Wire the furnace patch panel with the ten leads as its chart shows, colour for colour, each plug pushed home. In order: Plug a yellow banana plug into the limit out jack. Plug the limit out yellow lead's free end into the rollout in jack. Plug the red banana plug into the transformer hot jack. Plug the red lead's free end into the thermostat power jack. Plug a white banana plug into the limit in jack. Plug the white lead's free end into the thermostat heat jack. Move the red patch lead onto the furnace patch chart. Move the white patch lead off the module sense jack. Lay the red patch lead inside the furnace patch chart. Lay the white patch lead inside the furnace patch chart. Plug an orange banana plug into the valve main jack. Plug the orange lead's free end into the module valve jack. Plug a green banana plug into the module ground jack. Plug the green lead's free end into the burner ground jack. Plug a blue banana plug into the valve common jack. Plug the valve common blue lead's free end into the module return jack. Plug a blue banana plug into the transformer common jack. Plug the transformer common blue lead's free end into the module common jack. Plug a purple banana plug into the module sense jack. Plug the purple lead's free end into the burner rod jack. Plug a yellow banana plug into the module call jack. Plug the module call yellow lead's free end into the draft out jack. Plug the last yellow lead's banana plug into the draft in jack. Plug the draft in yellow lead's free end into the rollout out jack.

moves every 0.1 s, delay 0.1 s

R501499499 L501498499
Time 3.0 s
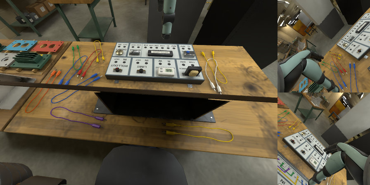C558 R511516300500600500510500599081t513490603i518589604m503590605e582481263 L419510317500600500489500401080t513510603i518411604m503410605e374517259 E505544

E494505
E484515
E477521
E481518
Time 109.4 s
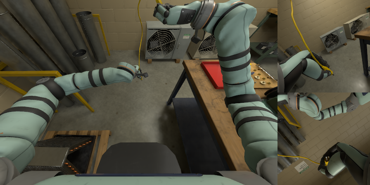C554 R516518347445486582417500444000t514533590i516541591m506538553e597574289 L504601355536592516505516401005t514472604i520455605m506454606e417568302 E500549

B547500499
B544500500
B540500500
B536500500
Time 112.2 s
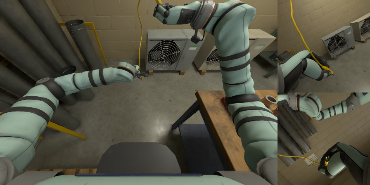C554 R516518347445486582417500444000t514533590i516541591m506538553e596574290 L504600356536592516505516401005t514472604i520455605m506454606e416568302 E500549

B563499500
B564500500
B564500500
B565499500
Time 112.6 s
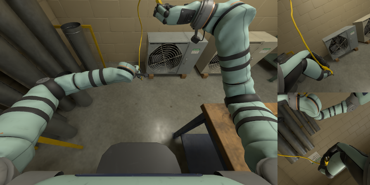C554 R516518347445486582417500444000t514533590i516541591m506538553e597574289 L504601356536592516505516401005t514472604i520455605m506454606e416568302 E500549

B565499500
B564499501
B564500501
B563500500
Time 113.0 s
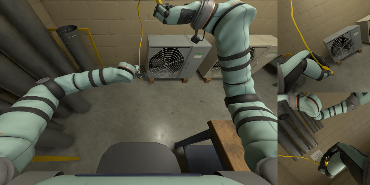C554 R516518347445486582417500444000t514533590i516541591m506538553e597574289 L504601356536592516505516401005t514472604i520455605m506454606e417568302 E500549

B561499500
B559499500
B557500500
B554500500
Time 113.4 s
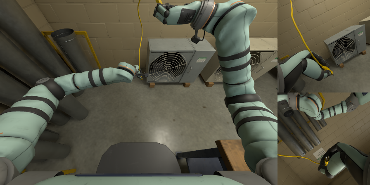C554 R516518347445486582417500444000t514533590i516541591m506538553e597574289 L504601355536592516505516401005t514472604i520455605m506454606e417568302 E500549

B551499500
B548499500
B545500500
B540500500
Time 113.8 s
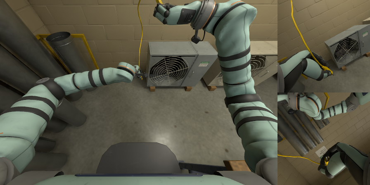C554 R516518346445486582417500444000t514533590i516541591m506538553e597574290 L504601355536592516505516401005t514472604i520455605m506454606e417568302 E500549

B536500500
B532500500
B528499500
B523499500
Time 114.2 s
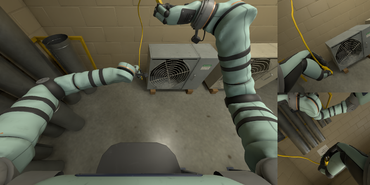C554 R516518346445486582417500444000t514533590i516541591m506538553e597574290 L504601355536592516505516401005t514472604i520455605m506454606e417568303 E500549

B518500500
B513500500
B508500500
hold
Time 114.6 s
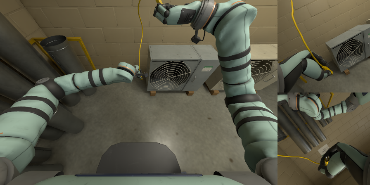C554 R516518346445486582417500444000t514533590i516541591m506538553e597574291 L504601355536592516505516401005t514472604i520455605m506454606e416568304 E500549

B502500497
B506500492
B512500487
B517500481
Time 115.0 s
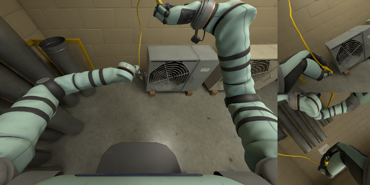C553 R516517347445485582417501444000t514533590i516541591m506538553e597574294 L504600356536592517505516401005t514472604i520455605m506454606e416568306 E500549

B521500475
B526500470
B530499465
B534499460
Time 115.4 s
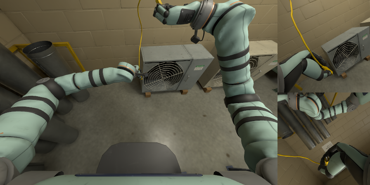C554 R516518347445486582417500444000t514533590i516541591m506538553e596574293 L504601356536592516505516401005t514472604i520455605m506454606e416568303 E500549

B539499455
B543499450
B546499446
B549498443
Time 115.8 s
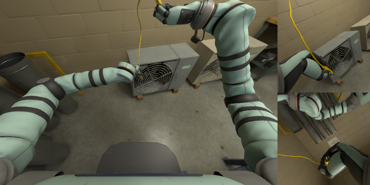C554 R516518347445486582417501444000t514533590i516541591m506538553e595574293 L504601356536592516505516401005t514472604i520455605m506454606e415568301 E500549

B553498439
B556498436
B557497433
B560497430
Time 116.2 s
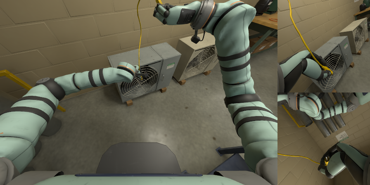C554 R516518347445486582417501444000t514533590i516541591m506538553e595574292 L504601356536592516505516401005t514472604i520455605m506454606e415568300 E500549

B562497428
B563497427
B564496426
B565496425
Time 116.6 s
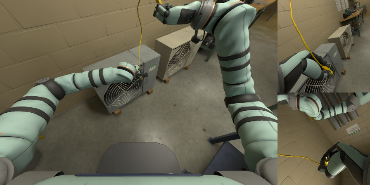C554 R516518347445486582417501444000t514533590i516541591m506538553e595574292 L504601356536592516505516401005t514472604i520455605m506454606e415568299 E500549

B564497424
B564497424
B564496425
B564496426
